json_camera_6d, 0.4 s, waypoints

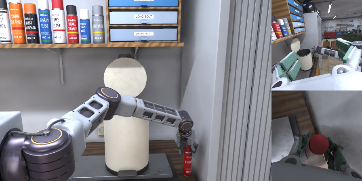R 281 321 1148, 24 77 59, 86 11 -49, 56. L -577 -173 706, 97 2 24, 24 -2 -97, 112. Camera 709, -1 -98 -22
{"right": {"position": [0.281, 0.321, 1.148], "rotation": [0.447, -0.623, 0.642, 0.863, 0.112, -0.493], "gripper": 0.056}, "left": {"position": [-0.577, -0.173, 0.706], "rotation": [0.018, -0.999, 0.026, 0.241, -0.021, -0.970], "gripper": 0.112}}

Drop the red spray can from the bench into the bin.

{"right": {"position": [0.283, 0.331, 1.152], "rotation": [0.447, -0.628, 0.637, 0.863, 0.115, -0.493], "gripper": 0.055}, "left": {"position": [-0.578, -0.173, 0.706], "rotation": [0.017, -1.000, 0.025, 0.240, -0.020, -0.971], "gripper": 0.112}}
